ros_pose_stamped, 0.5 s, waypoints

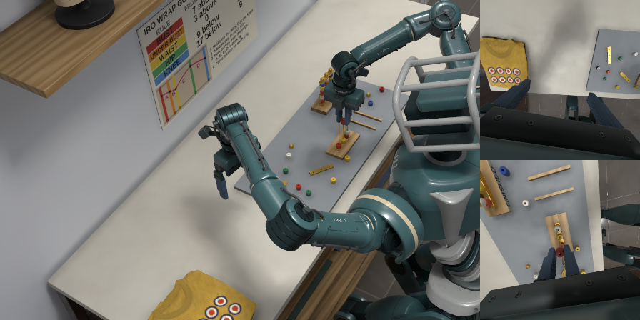R 417 -124 929, 0 0 -100, -99 -15 0, 16. L 390 342 1087, 0 0 -100, 0 -100 0, 110. Base. Camera -439 1055 2289, 52 -46 -72, -73 -68 -10
right_pose: {position: {x: 0.4170, y: -0.1243, z: 0.9287}, orientation: {x: -0.759, y: 0.652, z: -0.003, w: 0.001}}
right_gripper: {position: 0.0157}
left_pose: {position: {x: 0.3897, y: 0.3423, z: 1.0870}, orientation: {x: 1.000, y: 0.001, z: 0.000, w: 0.000}}
left_gripper: {position: 0.1100}
base: {forward: 0.0000, left: 0.0000, turn_left: 0.000}

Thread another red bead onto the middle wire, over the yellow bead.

right_pose: {position: {x: 0.4173, y: -0.1250, z: 0.8626}, orientation: {x: -0.759, y: 0.652, z: -0.003, w: 0.001}}
right_gripper: {position: 0.0000}
left_pose: {position: {x: 0.3900, y: 0.3422, z: 1.0869}, orientation: {x: 1.000, y: 0.001, z: 0.000, w: 0.000}}
base: {forward: 0.0000, left: -0.0001, turn_left: 0.000}
